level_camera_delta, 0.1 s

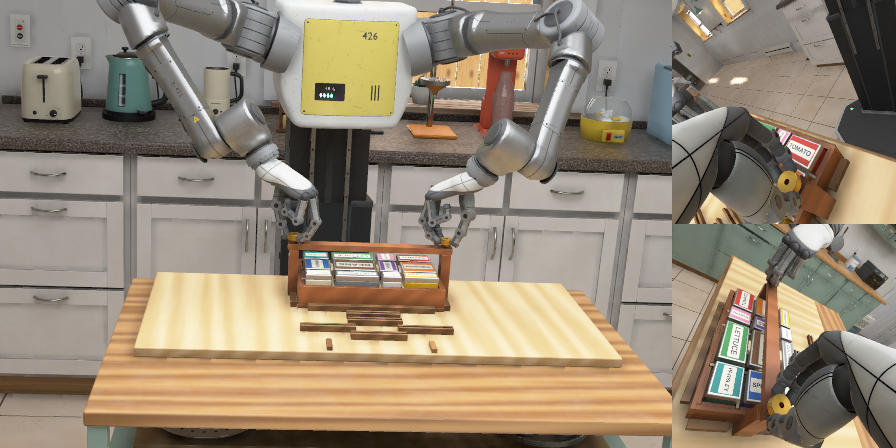R -51 575 1963, 0 100 0, 94 0 -34, 18, tips 16 33 134, 26 67 135, 7 67 135, -11 47 60. L 245 575 1981, -1 100 -1, 89 0 -46, 18, tips 16 -32 133, 26 -66 135, 6 -66 135, -11 -47 60. Base. Camera 715, 1 27 96, 100 -5 0

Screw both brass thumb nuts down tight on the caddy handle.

R502499498499559499485t501519494i499493498m500494498r500500500 L500500500500558499485t500484495i498507498m500505497r500500500 B500500500
